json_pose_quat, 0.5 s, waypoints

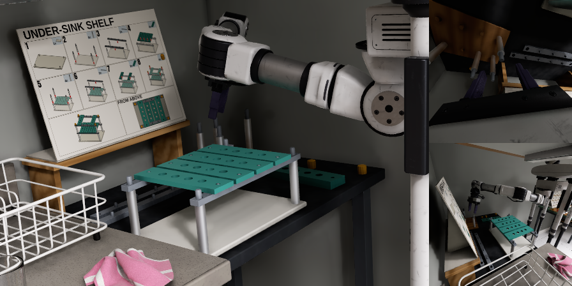R 855 -212 1034, 26 12 -96, -42 91 0, 64. Base. Camera -320 1098 1406, 65 -72 -25, -75 -65 -9
{"arm": {"position": [0.855, -0.212, 1.034], "rotation": [0.140, -0.215, 0.966, 0.031], "gripper": 0.064}, "base": [0.000, 0.000, 0.000]}

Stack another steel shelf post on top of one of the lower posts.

{"arm": {"position": [0.899, -0.286, 1.019], "rotation": [0.167, -0.254, 0.952, 0.042]}}
